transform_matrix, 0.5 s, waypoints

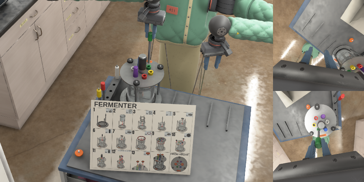R 568 -74 384, 0 0 -100, -3 -100 0, 20. L 589 211 289, 0 0 -100, 46 -89 0, 40. Base. Camera 1897 184 1304, -71 -17 -68, -25 97 2
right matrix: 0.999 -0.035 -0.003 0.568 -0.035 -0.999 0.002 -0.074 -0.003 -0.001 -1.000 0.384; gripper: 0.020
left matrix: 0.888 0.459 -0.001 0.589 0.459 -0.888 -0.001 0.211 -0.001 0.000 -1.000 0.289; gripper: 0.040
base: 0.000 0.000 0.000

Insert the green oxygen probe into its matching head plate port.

right matrix: 0.999 -0.035 -0.002 0.567 -0.035 -0.999 0.000 -0.076 -0.002 0.000 -1.000 0.286; gripper: 0.000
left matrix: 0.888 0.460 0.000 0.588 0.460 -0.888 -0.003 0.213 -0.001 0.002 -1.000 0.289
